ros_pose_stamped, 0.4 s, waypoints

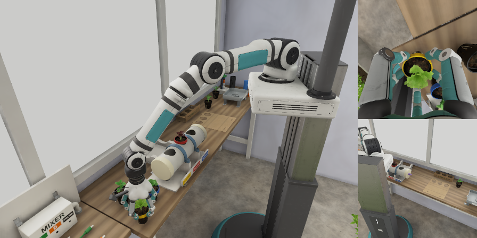R 563 422 66, 0 0 -100, -10 -99 0, 63, tips 0 -40 146, 38 -13 146, 24 32 146, -23 32 146, -38 -12 146. Base. Camera 252 1023 785, 21 -87 -44, -97 -22 -3
pose: {position: {x: 0.5634, y: 0.4224, z: 0.0655}, orientation: {x: 0.999, y: -0.050, z: 0.000, w: 0.001}}
gripper: {position: 0.0635}
thumb: {thumb_x: 0.0000, thumb_y: -0.0401, thumb_z: 0.1465}
index: {index_x: 0.0380, index_y: -0.0126, index_z: 0.1464}
middle: {middle_x: 0.0236, middle_y: 0.0319, middle_z: 0.1464}
ring: {ring_x: -0.0232, ring_y: 0.0318, ring_z: 0.1464}
little: {little_x: -0.0377, little_y: -0.0125, little_z: 0.1464}
base: {forward: 0.0000, left: 0.0000, turn_left: 0.000}

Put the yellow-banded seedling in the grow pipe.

pose: {position: {x: 0.5618, y: 0.4147, z: 0.1233}, orientation: {x: 0.999, y: -0.050, z: 0.000, w: 0.001}}
gripper: {position: 0.0487}
thumb: {thumb_x: 0.0000, thumb_y: -0.0336, thumb_z: 0.1448}
index: {index_x: 0.0288, index_y: -0.0094, index_z: 0.1440}
middle: {middle_x: 0.0170, middle_y: 0.0241, middle_z: 0.1433}
ring: {ring_x: -0.0172, ring_y: 0.0240, ring_z: 0.1434}
little: {little_x: -0.0282, little_y: -0.0094, little_z: 0.1438}
base: {forward: -0.0001, left: 0.0002, turn_left: 0.000}
